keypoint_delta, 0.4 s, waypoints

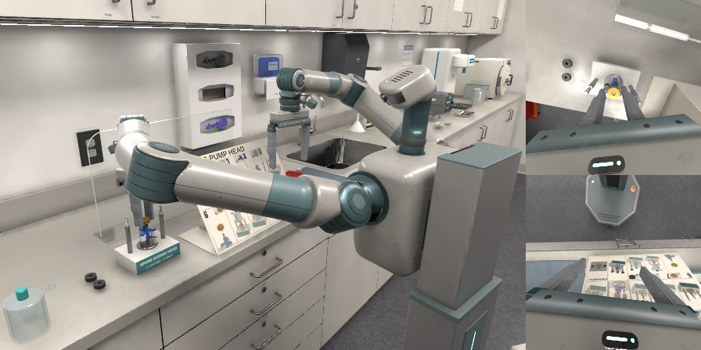R 86 380 1208, 0 100 0, -78 0 -62, 128. L -334 483 986, 1 100 0, 34 0 94, 38. Base. Camera 615, 0 34 94, 100 0 0

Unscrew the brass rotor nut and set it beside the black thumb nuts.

R500500500500500500500500500 L500500499520499490481500514
